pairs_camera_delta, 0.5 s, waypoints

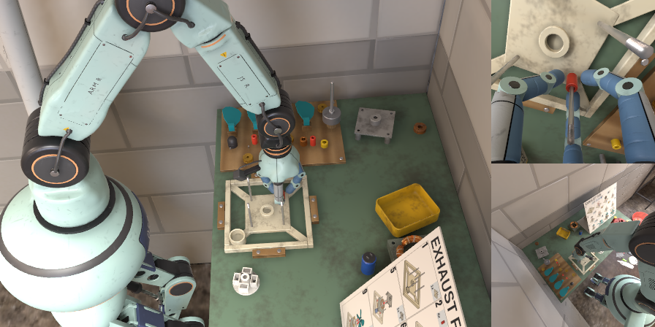R 80 64 1258, 10 63 77, 10 -77 63, 23, tips 0 -20 146, 17 10 146, -17 9 146. Base. Camera 1035, -10 -64 -77

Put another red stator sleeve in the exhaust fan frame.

position x=-9 y=-65 z=-62 rotation rx=-0.1 ry=+0.7 rz=+0.1 grip=+1 thumb thumb_x=+0 thumb_y=+0 thumb_z=+0 index index_x=+1 index_y=+1 index_z=+0 middle middle_x=+0 middle_y=+0 middle_z=+0 | base forward=+0 left=+0 turn_left=+0.0
